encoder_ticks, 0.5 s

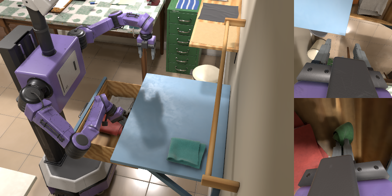R joints 62 25 78 119 -129 -110 48, 424 -16 665, 67 -1 -74, 74 -1 67, 8. L joints 88 64 113 110 -28 -142 11, 459 288 931, 0 0 -100, -100 2 0, 61. Torso joints 599. Base. Camera 808 -971 1865, -20 69 -70, 97 25 -3
2754,2335,2934,3399,575,791,2590,8,3051,2777,3332,3294,1732,427,2177,61,599,0,0,2048

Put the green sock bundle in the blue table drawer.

2748,2330,2914,3385,551,809,2596,7,3051,2777,3332,3294,1732,427,2177,61,599,0,0,2048
